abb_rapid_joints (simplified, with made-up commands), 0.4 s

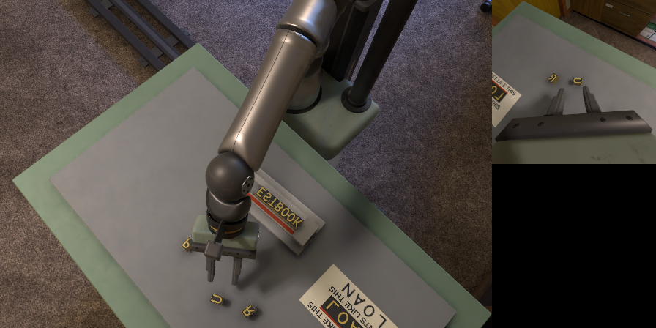R joints -52 14 -32 95 25 41 -30, 567 287 943, 46 37 -81, 63 -78 0, 34. Torso joints 276. Base. Camera 602 386 1747, -25 -27 -93, -73 69 0
MoveAbsJ [-52.0,13.7,-31.6,94.6,25.4,40.8,-29.9], v10, fine, tool0;
g_MoveTo 34.1;
Set_torso [276.0];
Set_base [0.0,0.0,0.0];

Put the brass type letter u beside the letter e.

MoveAbsJ [-55.5,20.2,-34.9,91.5,21.5,35.6,-15.3], v150, fine, tool0;
